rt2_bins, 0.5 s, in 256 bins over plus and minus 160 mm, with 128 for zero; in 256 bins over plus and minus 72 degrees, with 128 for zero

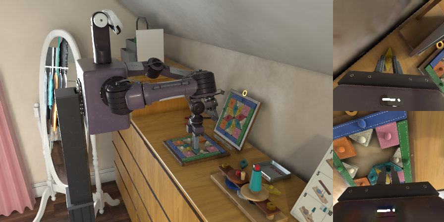R 470 -44 1078, -1 0 -100, -15 -99 0, 13. L 731 203 1084, 19 -38 -91, -71 -69 14, 22. Base. Camera -130 -1228 1759, 33 88 -35, 93 -36 -2

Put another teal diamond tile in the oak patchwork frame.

0 128 128 128 128 128 128 255 128 128 124 128 129 125 205 128 128 128
